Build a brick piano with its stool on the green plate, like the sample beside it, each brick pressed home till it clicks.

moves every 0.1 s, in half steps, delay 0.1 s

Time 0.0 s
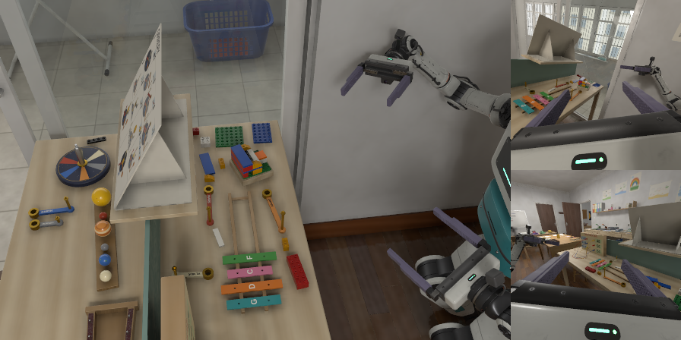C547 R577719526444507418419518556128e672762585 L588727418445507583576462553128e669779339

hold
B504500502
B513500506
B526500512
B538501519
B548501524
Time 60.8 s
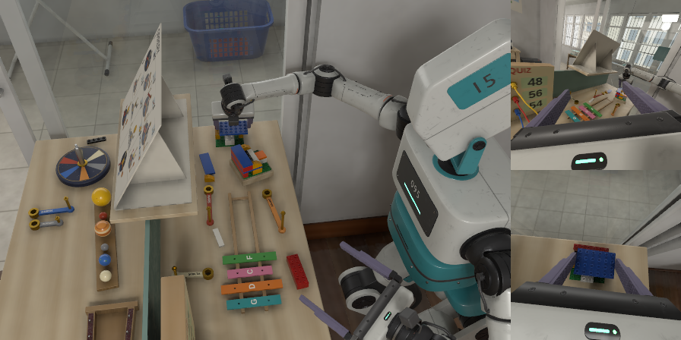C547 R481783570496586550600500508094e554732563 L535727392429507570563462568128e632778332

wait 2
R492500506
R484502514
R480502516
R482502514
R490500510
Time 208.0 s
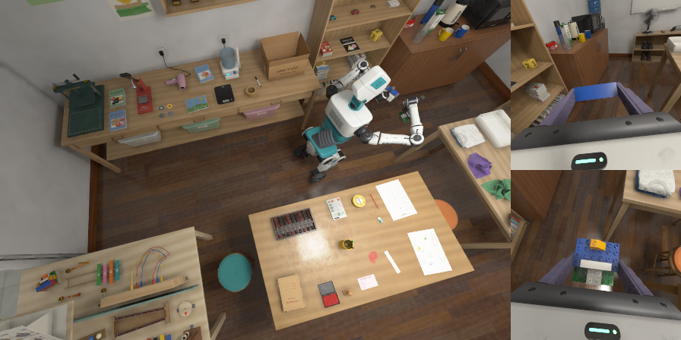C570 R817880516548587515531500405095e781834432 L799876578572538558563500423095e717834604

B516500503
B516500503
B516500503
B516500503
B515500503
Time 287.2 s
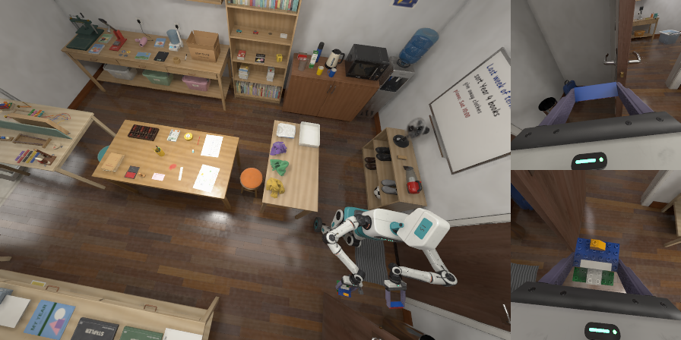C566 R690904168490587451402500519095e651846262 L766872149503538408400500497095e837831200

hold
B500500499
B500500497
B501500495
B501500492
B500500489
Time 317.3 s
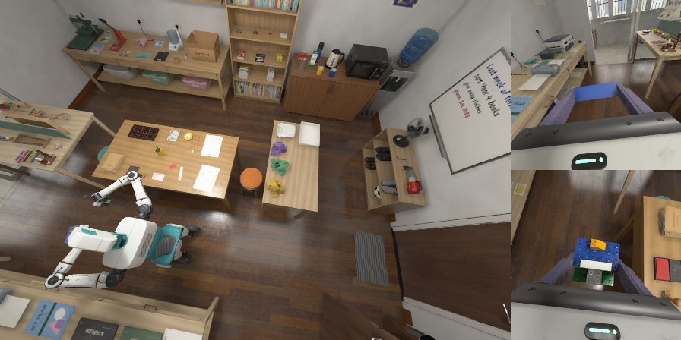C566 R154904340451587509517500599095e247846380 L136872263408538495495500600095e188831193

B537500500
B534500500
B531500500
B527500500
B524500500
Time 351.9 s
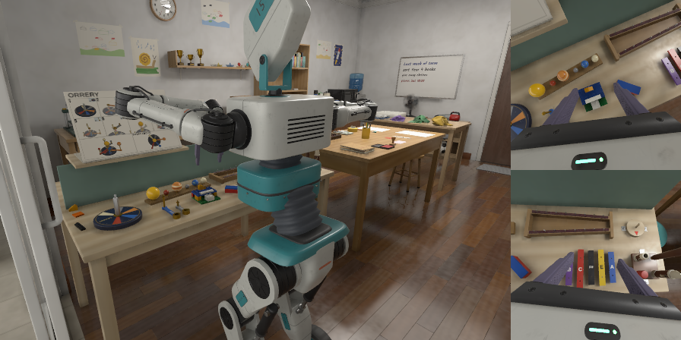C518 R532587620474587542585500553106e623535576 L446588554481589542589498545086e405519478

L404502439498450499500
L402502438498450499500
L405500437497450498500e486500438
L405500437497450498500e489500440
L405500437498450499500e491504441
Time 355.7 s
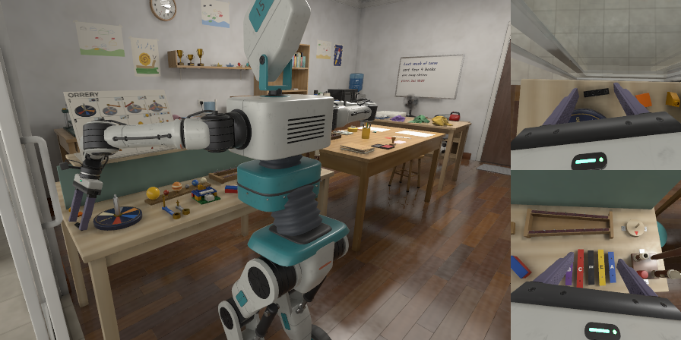C518 R532587620474587542585500553106e623535577 L340627483476593471423500564086e396539444

L500502500
L500500500500500500460
L500500500500500500460
L500500500500500500460
L500500500500500500460
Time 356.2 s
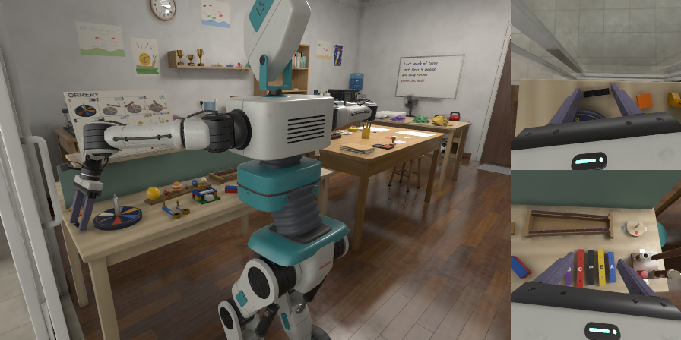C518 R532587620474587542585500553106e623535576 L340628483476593472423500564063e396539444

L500500500500500500490
L500500500500500500490
L500500500500500500490
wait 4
L500484500
L502464501
L507438504500504500500
L513418509500508500500
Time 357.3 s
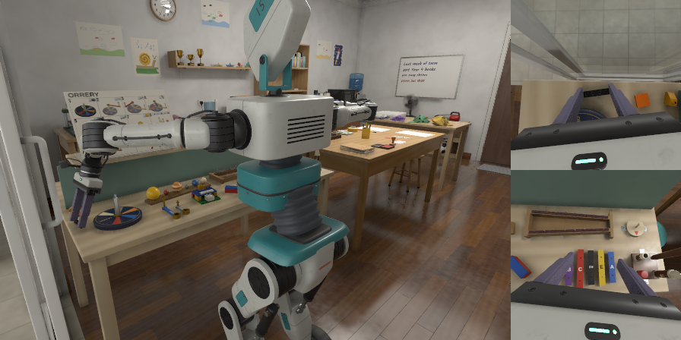C518 R532587620474587542585500553106e623535576 L341622483475593472424500565063e396536441

L521404516500510500500
L527402518498512499500e504460483
L533404522498516499500e504460486
L537414527498520499500
L551436536498526499500
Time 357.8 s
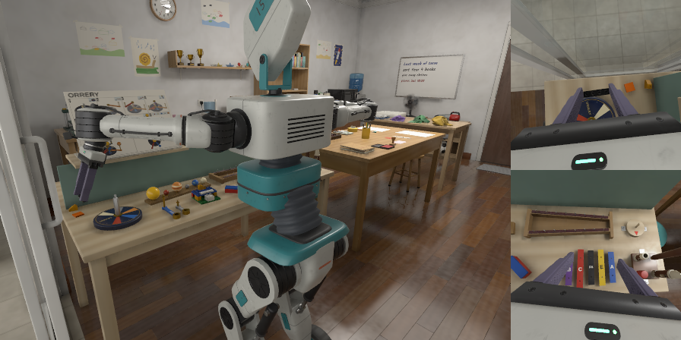C518 R532587620474587542585500553106e623534577 L347599487472593475431499573063e397528437

L563458546501532498500
L575478554500538500500
L583494559500542500500
L587500564499544497500
L589502565499546497500e499488523
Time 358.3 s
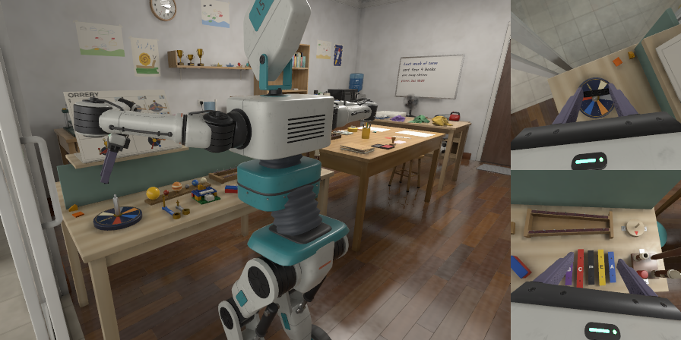C518 R532587620474587542585500553106e623534577 L367588502464592486462499592063e398524437

L589502565501546498500e500484529
L590500564501544498500
L590502564501544498500
L590502564500546500500
L591500565500546500500
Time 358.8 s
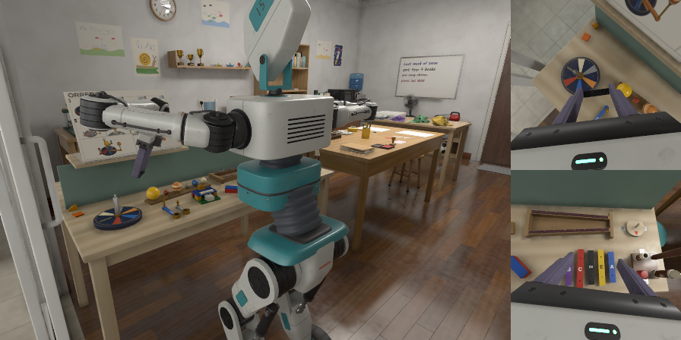C518 R532587620474587542585500553106e623535577 L392588520462592502504499600063e398522447

L591500565499546497500
L591500565499546497500e507488555
L591502565501544498500e511486560
L591504562500544500500e513492561
L587510560500544500500e514500559
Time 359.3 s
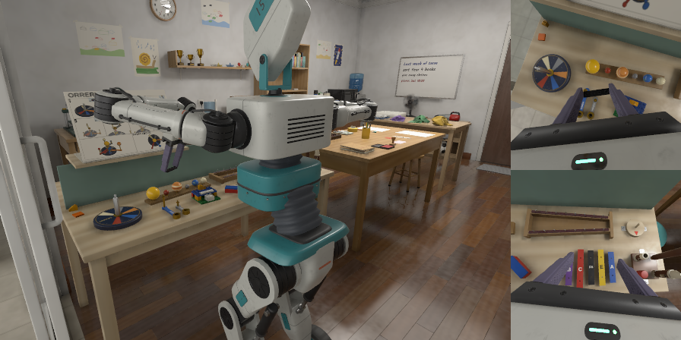C518 R532587620474587542585500553106e623535577 L417589537467593517546500589063e400519464

L581526555501540498500e515510558
L572546550501536498500e514522555
L562566543501530498500e513530549
L555576536503526499500
L542568527503520499500
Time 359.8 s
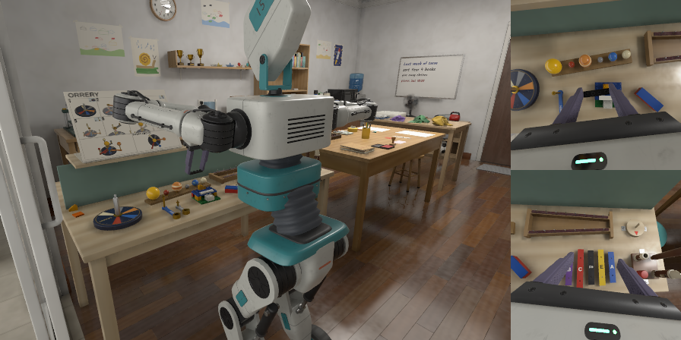C518 R532587620474587542585500553106e623535577 L437600551475593527573500568063e405525480

L527556518500514500500
L513536509
L505518503
L500506500
hold
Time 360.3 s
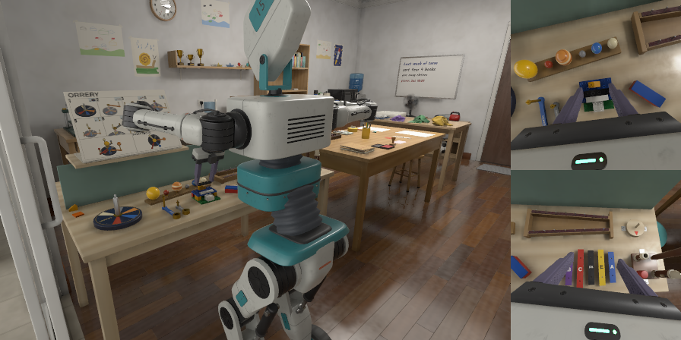C518 R532587620474587542585500553106e623535576 L443611555477593530579500562063e406530484

hold
hold
L499500502
hold
L500500500500502500500
hold
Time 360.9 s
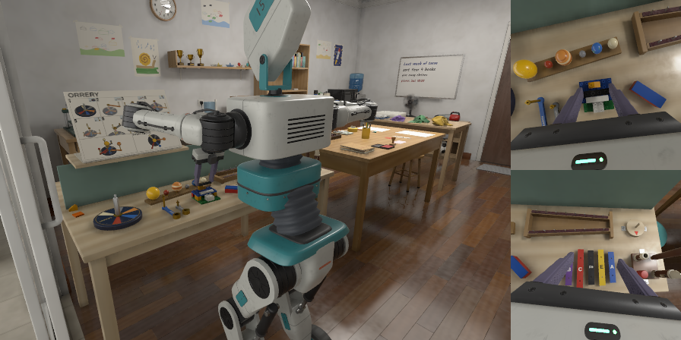C518 R532587620474587542585500553106e623535576 L443612555477593530579500561063e406530484

hold
hold
L500512500
L498522499
L499526497
L499526497
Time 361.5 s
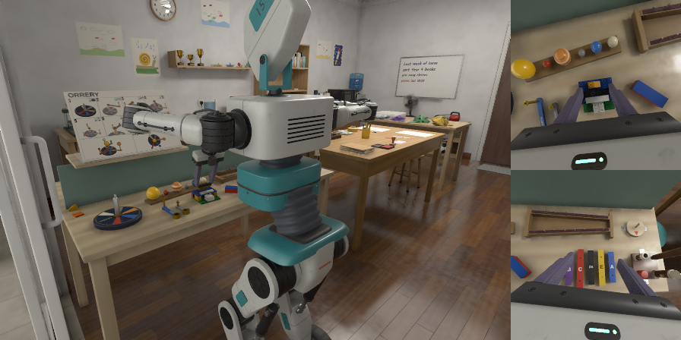C518 R532587620474587542585500553106e623535576 L442614554477593530579500561063e406533484

L501516498
hold
hold
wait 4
L499502502
L499504502
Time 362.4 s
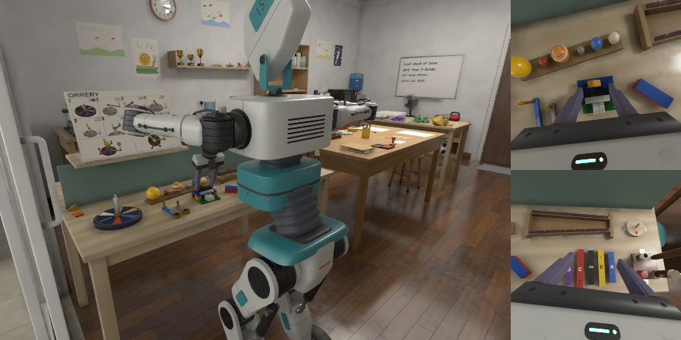C518 R532587620474587542585500553106e623535576 L443617554477593530579500561063e406534484

L500506500
L501506498
L501506498
L501506498
L501512498498500499500
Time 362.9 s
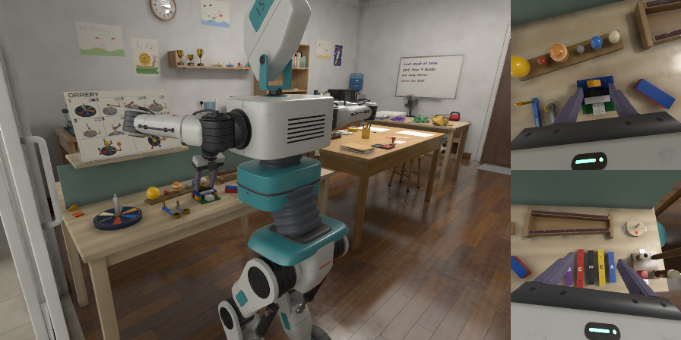C518 R532587620474587542585500553106e623535576 L443618554477593530579500561063e406535484

L502518497
L502520497
hold
hold
L501512498
L500502500
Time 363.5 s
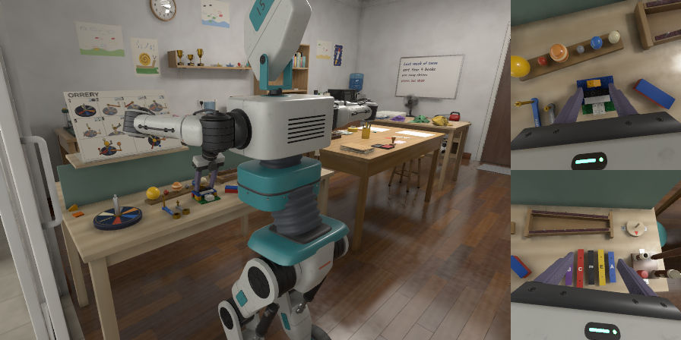C518 R532587619474587542585500553106e623535576 L443618554477592530579500561063e406535484

L500496500
L499490502500500500500
L498490503
L499496502
hold
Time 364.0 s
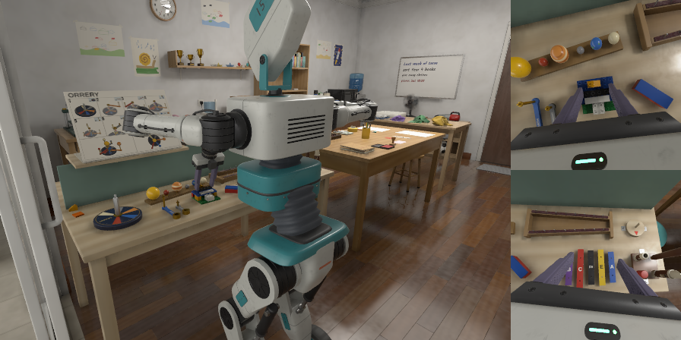C518 R532587620474587542585500553106e623535576 L442617554478593530579500561063e406534484

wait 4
L500502500
L500506500
L501508498e498496499
L502506497
L501504498
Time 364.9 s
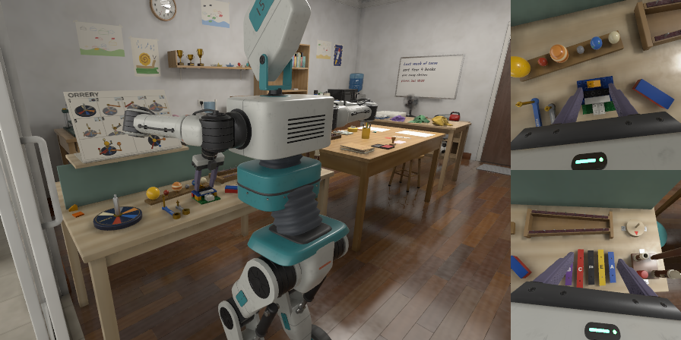C518 R532587620474587542585500553106e623534576 L443618554478593530579499561063e406534484

L501508498
L501512498
L502516497498500499500
L502518497
hold
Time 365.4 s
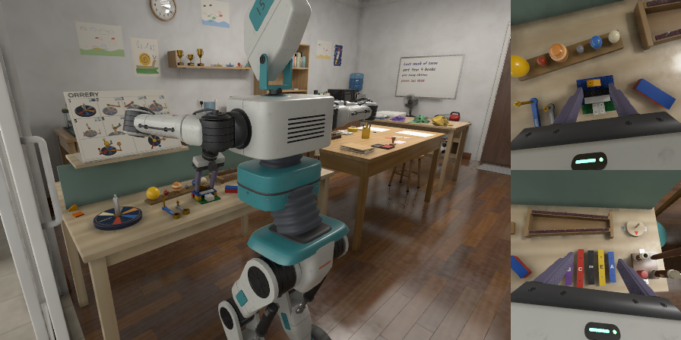C518 R532587620474587542585500553106e623534576 L443619554477593530579500561063e406535484

hold
L499508497499500497500
L499502497499500497510
L498500499
L500500500
hold
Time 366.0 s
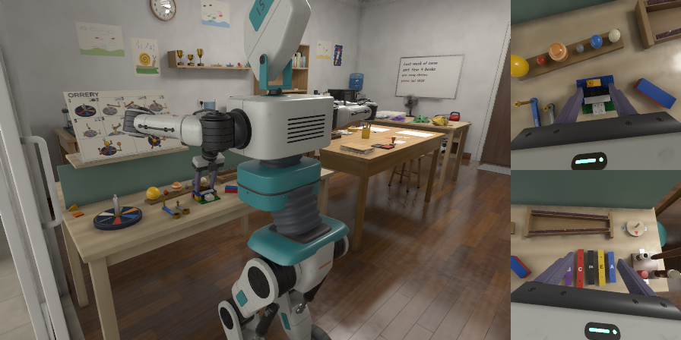C518 R532587620474587542585500553106e623535576 L443619554478593530579500561069e406535484

hold
hold
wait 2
L501486498
L502474497
L500480500
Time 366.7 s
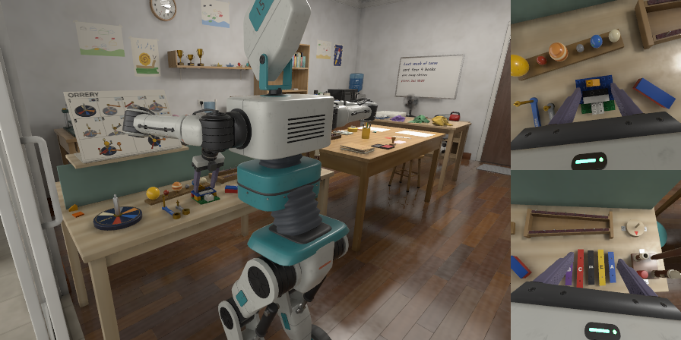C518 R532587620474587542585500553106e623534576 L443617554478593530579499561073e406533483

L498494503500500500464
L497500505
L497500505
L498500503
L498502503501500503500
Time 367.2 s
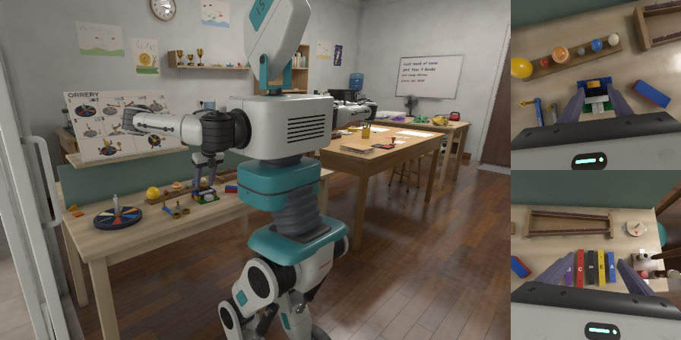C518 R532587620474587542585500553106e623534576 L442616555478593530579499561037e406533483

L499510504
L502520501498500499500
L502530497
L503538495
L507540497
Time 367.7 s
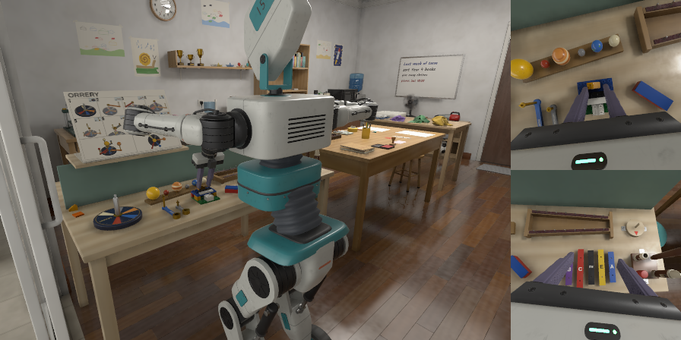C518 R532587619474587542585500553106e623534576 L442616555476592530579501561037e406534484

L496502502500500500500
hold
hold
hold
hold
